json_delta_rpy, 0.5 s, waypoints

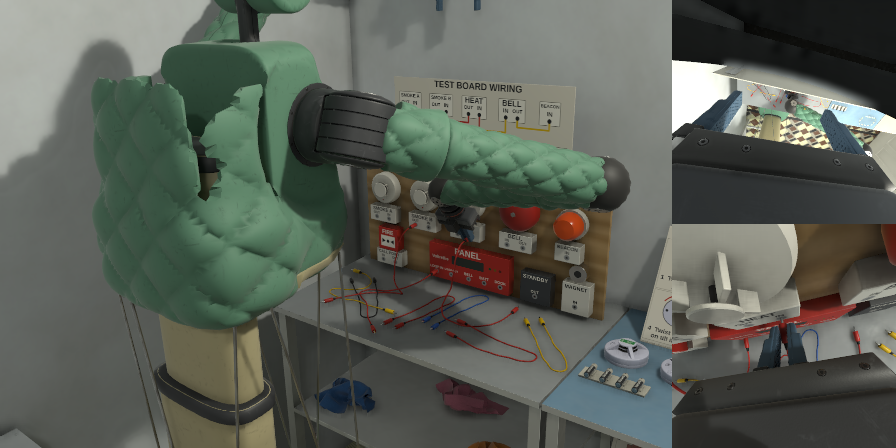R 773 -65 184, 57 0 -82, -1 -100 0, 11. L 882 34 812, 0 0 -100, 0 -100 0, 110. Camera -861 -1030 921, 70 63 -34, 65 -76 -6

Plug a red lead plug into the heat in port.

{"right": {"position": {"x": 13.3, "y": -0.3, "z": 0.2}, "rotation": {"roll": 0.1, "pitch": -0.2, "yaw": 0.0}, "grip": 0.00}, "left": {"position": {"x": -0.7, "y": -0.4, "z": 0.4}, "rotation": {"roll": -0.1, "pitch": -0.1, "yaw": 0.0}}}
